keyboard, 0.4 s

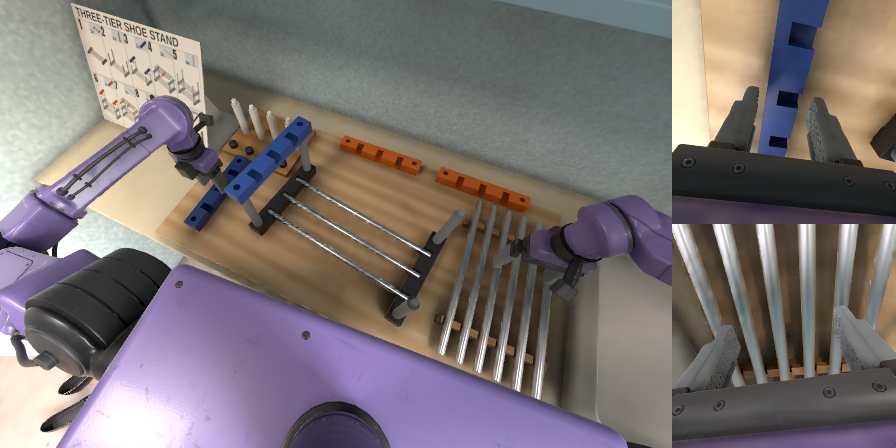R 401 550 163, 0 100 0, -94 0 34, 94. L -318 571 398, 0 100 0, 91 0 -41, 49. Base. Head 20 64. Camera 634, 0 90 44, 100 0 0

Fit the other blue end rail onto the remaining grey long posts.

L> f25
